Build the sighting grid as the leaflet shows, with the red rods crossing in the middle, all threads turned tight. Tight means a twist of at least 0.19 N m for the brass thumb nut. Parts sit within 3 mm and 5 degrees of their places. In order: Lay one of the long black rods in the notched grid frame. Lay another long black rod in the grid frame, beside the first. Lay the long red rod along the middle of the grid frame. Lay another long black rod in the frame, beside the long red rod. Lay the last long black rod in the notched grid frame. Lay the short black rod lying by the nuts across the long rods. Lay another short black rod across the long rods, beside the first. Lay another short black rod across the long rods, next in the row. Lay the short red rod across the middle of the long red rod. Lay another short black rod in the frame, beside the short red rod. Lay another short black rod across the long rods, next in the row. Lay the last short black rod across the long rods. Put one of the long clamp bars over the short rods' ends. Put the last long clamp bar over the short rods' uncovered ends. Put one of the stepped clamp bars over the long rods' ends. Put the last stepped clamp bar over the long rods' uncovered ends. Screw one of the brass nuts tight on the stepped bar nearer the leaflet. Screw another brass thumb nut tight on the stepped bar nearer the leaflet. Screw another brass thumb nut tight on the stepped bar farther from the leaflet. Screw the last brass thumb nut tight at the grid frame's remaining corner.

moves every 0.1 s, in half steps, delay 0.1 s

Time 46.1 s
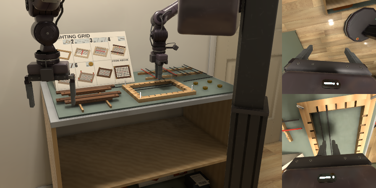C519 R521600604500600500532501405019e582491623 L432580453500600500599500512110e470477400

R490492587500570500500
R489498598498578501500
R488498601498582501500
R488500601500584500500e469502506
R486498602502584499500e461502505
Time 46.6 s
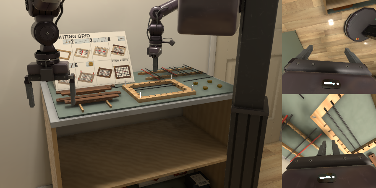C519 R518597627499600499468499405019e583491623 L432581454500600500599500512110e470477400

R485496600500582500500e456504505
R490500591500576500500
R491506575503562501500
R493512556503548501500
R497518530500528500500
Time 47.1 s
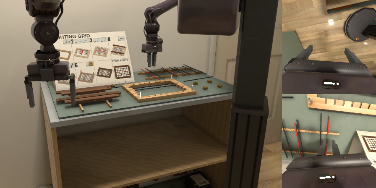C519 R514598653500600500413500450019e573492624 L432581454500600500599500512110e470476400

R499520512500510500500
R501514502
hold
hold
R503498496
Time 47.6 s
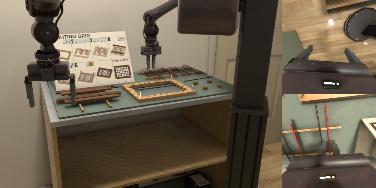C519 R514602658500600500408500462019e569494624 L432580454500600500599500512110e470476400

hold
R501498497500502500500
hold
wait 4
R503498496
hold
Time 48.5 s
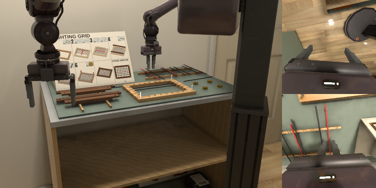C519 R514602657500600500407500463019e569494624 L432580454500600500599500512110e470476400

hold
hold
R501508497
R503520496
R503532496502500499500
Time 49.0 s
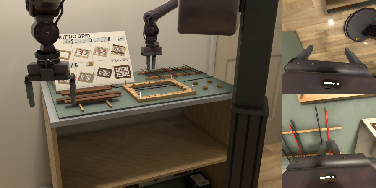C519 R514604657500600500407500463019e569495624 L432580454500600500599500512110e470476400

R501538497
R504534498
R503524496
R501510497
hold
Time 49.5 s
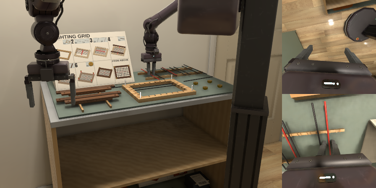C519 R514613657500600500407500463019e565499623 L432580454500600500599500512110e470476400

hold
R502498499500498500481
R502498499
hold
hold
hold
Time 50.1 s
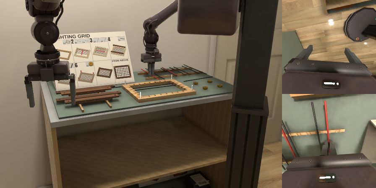C519 R514613657500600500408500462004e565499623 L432580454500600500599500512110e470476400

hold
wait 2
R503486496
R503470496
R501448497
R502432495
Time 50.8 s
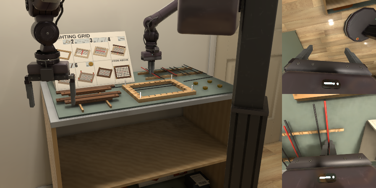C519 R514609657500600500408500462004e566498623 L432580454500600500599500512110e470476400

R509434481500492500500
R516448464500480500500
R524470442500468500500
R531488426500460500500
R537496414499454498500
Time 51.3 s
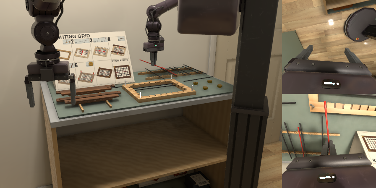C519 R518596647500600501416500446004e578491624 L432580454500600500599500512110e470476400

R538498407499448498500
R534500402500442500500
R527500401500438500500
R516500406499434498500
R505498412497430499500
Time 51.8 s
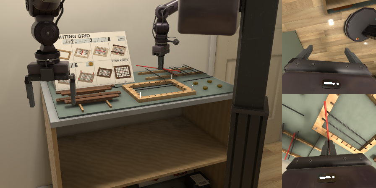C519 R526596622500600501456501410004e590488622 L433580454500600500599500512110e470476400

R498500417498428501500
R497500422500430500500
R495500429500438500500
R495504438500446500500
R497516451500458500500e467506509
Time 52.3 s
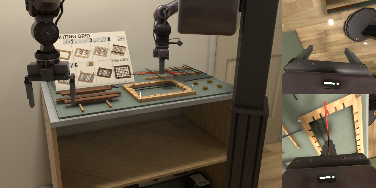C519 R525596601500600500518500402004e587490622 L432581454500600500599500512110e470476400

R498526463500468500500
R500526480500482500500
R503524492500494500500
R502514499
R502504499500500500500
